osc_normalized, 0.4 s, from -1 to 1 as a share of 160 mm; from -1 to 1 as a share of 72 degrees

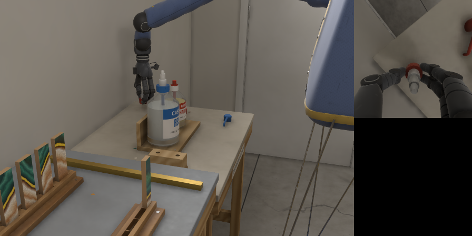R 941 -342 54, 1 0 -100, -81 58 -1, 31, tips 0 -27 176, 15 26 178, -15 26 178. Base. Camera 75 1331 667, 36 -86 -36, -92 -38 0

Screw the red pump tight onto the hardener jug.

[-0.277, 0.221, 0.396, -0.001, 0.005, 0.399, 0.79, 0.000, 0.000, 0.000, 0.000, 0.000, 0.000, 0.000, 0.000, 0.000, 0.000, 0.000, 0.000]
